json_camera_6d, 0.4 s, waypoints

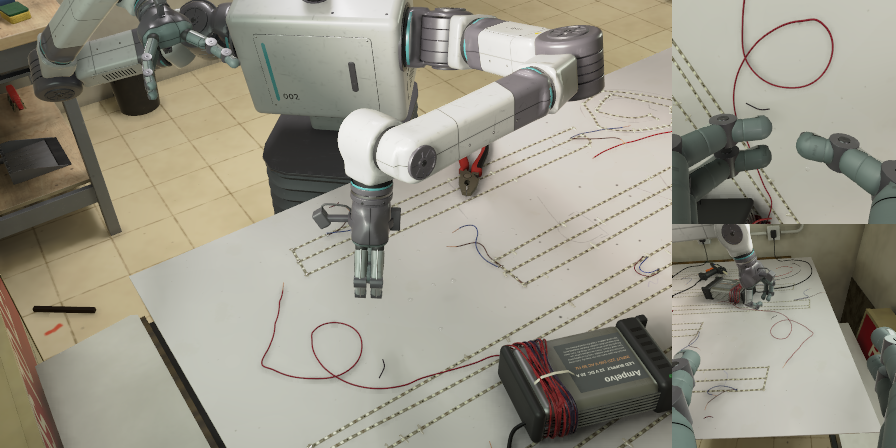R -242 -252 1206, 51 76 -40, -85 38 -36, 126, tips 0 -75 146, 12 74 147, -12 74 147. L 50 96 1080, 0 89 46, 8 -46 89, 16, tips 0 17 129, 12 -16 131, -12 -16 130. Camera 875, -7 -77 -63
{"right": {"position": [-0.242, -0.252, 1.206], "rotation": [0.125, -0.527, -0.841, -0.853, 0.375, -0.362], "gripper": 0.126, "thumb": [0.000, -0.075, 0.146], "index": [0.012, 0.074, 0.147], "middle": [-0.012, 0.074, 0.147]}, "left": {"position": [0.050, 0.096, 1.080], "rotation": [-0.997, -0.037, 0.073, 0.082, -0.455, 0.887], "gripper": 0.016, "thumb": [0.000, 0.017, 0.129], "index": [0.012, -0.016, 0.131], "middle": [-0.012, -0.016, 0.130]}}

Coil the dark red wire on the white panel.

{"right": {"position": [-0.242, -0.252, 1.206], "rotation": [0.126, -0.526, -0.841, -0.854, 0.375, -0.362], "gripper": 0.126, "thumb": [0.000, -0.075, 0.146], "index": [0.012, 0.074, 0.147], "middle": [-0.012, 0.074, 0.147]}, "left": {"position": [0.138, 0.096, 1.033], "rotation": [-0.978, 0.058, -0.202, -0.210, -0.246, 0.946], "gripper": 0.016, "thumb": [0.000, 0.018, 0.129], "index": [0.012, -0.016, 0.131], "middle": [-0.012, -0.016, 0.130]}}
